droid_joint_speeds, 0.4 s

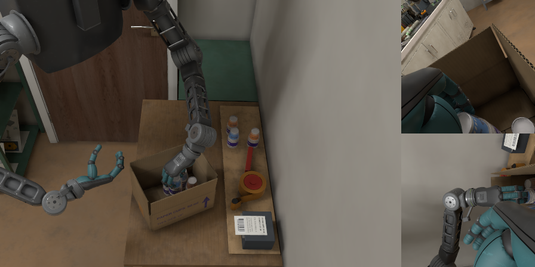R joints -13 49 -27 102 145 -63 11, 299 -134 384, -41 79 45, 65 60 -47, 53, tips 15 13 124, 21 81 126, 4 81 125, -12 81 122. L joints 22 22 -48 81 66 -69 -73, 414 43 171, 0 1 -100, 23 97 1, 36, tips 15 -20 124, 21 -70 126, 4 -72 125, -13 -65 122. Torso joints 694. Base. Camera 1010 -547 1398, -42 50 -76, 74 68 5

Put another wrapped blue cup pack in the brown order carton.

[0.00, 0.00, 0.00, 0.00, 0.00, 0.00, 0.00, 0.45, 0.000, 0.000, 0.000, 0.000, 0.000, 0.000, 0.000, 0.000, 0.000, 0.000, 0.000, 0.000, 0.01, -0.25, -0.03, -0.68, 0.06, 0.27, -0.46, 0.78, 0.000, 0.000, 0.000, 0.000, 0.000, 0.000, 0.000, 0.000, 0.000, 0.000, 0.000, 0.000, 0.000, 0.000, 0.000, 0.000]
